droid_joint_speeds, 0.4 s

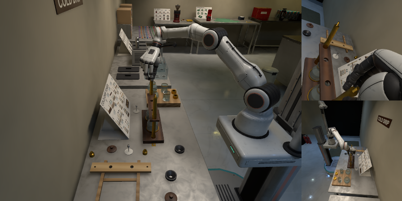R joints 55 51 52 -2 114 -151, 526 -448 308, 1 4 -100, 56 83 4, 11, tips 22 51 177, 34 83 178, 9 83 178, -15 60 79, -31 59 72. Torso joints 553. Base. Camera 618 702 840, -7 -85 -53, -100 6 3

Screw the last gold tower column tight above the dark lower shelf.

[0.07, -0.66, 1.09, 0.93, -1.49, 1.34, 1.00, 0.000, 0.000, 0.000, 0.000, 0.000, 0.000, 0.000, 0.000, 0.000, 0.000, 0.000, 0.000, 0.000, 0.000, 0.000, -0.001, 0.000, 0.000, 0.000]
